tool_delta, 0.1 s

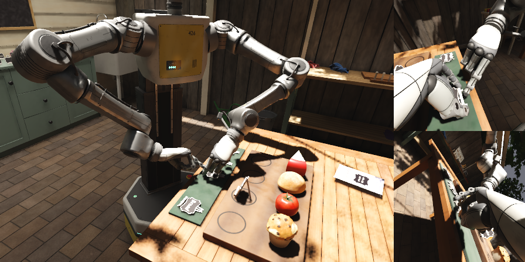R 2 531 712, 52 83 -20, 79 -37 49, 0, tips 27 85 103, 30 114 134, 5 43 70, -11 40 64. L 61 521 744, -39 91 16, 35 -1 94, 29, tips 13 -16 134, 16 -74 135, 7 -47 74, -11 -44 65. Base. Camera 1286, 2 44 90, 100 -4 0

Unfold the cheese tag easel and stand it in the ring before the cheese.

R503499504t500501500i501504497m500500499r500500500 L500500500500500500485t500490499i501510498m500500497r500499497 B500500500
